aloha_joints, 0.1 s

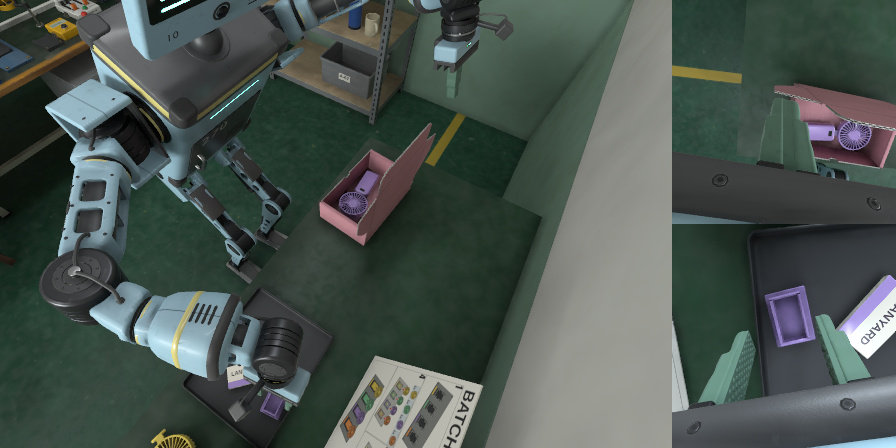R joints 126 49 -105 73 -101 86 -74, 615 -451 853, 4 -30 -95, -99 -16 0, 52. L joints 151 40 -98 80 103 -94 35, 604 266 1109, 25 -3 -97, -9 -100 0, 0. Torso joints 352. Base. Camera 723 -425 1596, -26 44 -86, 84 55 2
[2.638, 0.695, -1.708, 1.388, 1.792, -1.633, 0.603, 0.00, 2.201, 0.849, -1.826, 1.275, -1.756, 1.497, -1.285, 0.48, 0.352, 0.000, 0.000, 0.000]

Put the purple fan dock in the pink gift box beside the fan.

[2.638, 0.694, -1.709, 1.387, 1.791, -1.633, 0.604, 0.00, 2.173, 0.858, -1.831, 1.279, -1.769, 1.465, -1.288, 0.45, 0.352, 0.000, 0.000, 0.000]
